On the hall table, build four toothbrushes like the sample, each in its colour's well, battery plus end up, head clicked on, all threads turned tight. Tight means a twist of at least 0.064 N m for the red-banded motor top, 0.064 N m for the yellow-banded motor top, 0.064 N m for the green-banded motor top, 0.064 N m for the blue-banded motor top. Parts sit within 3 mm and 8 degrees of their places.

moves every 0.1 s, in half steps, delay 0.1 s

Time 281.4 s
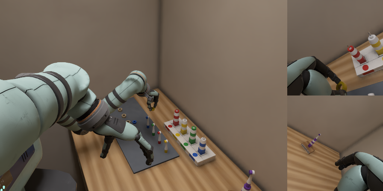C533 R489597338500600500599500490081t513490603i518589604m503590605e461530268 L513659468499600501430500429007t513476604i514449606m505463553e436652436

L573496479498536498500
L573498479500536498500
L573498479500534498500
L571496479500534498500
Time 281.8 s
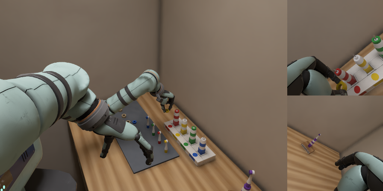C533 R489597338500600500599500490081t513490603i518589604m503590605e461530268 L529659463499600501413500450008t513476604i514449606m505462552e445646439

L565496480500532498500
L557498483500528498500
L540502487498520498500
L523504491500512500500
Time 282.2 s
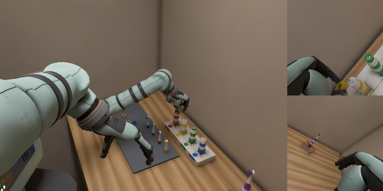C533 R489597338500600500599500490081t513490603i518589604m503590605e461530268 L543660460500600501404500471008t513476604i514449606m505462552e454641440

L509502495
hold
L498496498
hold
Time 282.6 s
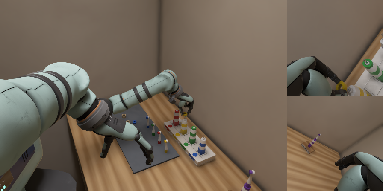C533 R489597338500600500599500490081t513490603i518589604m503590605e461530268 L546660459499600501403500474008t513476604i514449606m505462552e455640440

hold
hold
L498502498500500496500
L500508496503500492500
L500514496
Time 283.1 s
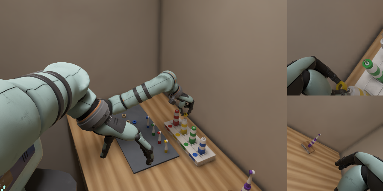C533 R489597338500600500599500490081t513490603i518589604m503590605e461530268 L546662459502600502403502474008t513476604i514449606m505462552e454641440

L498520498
L496520500t503488497
L496516498
L498512498
